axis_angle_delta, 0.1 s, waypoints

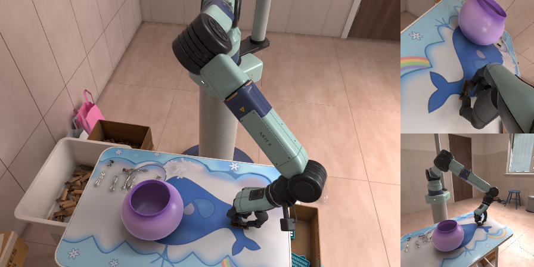R 313 492 10, 8 6 -99, 61 -80 0, 1, tips 17 35 107, 18 58 108, 6 43 74, -10 41 66, -21 39 60. Camera 649 739 802, -40 -54 -74, -81 59 1

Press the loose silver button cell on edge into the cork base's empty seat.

position: -0.3 -0.1 0.7; rotation: -0.56 -0.83 0.00 0.8; gripper: 0.2; thumb: 0.1 0.0 0.0; index: -0.1 0.1 0.1; middle: -0.1 0.0 0.0; ring: 0.0 0.0 0.0; little: 0.0 0.0 0.0
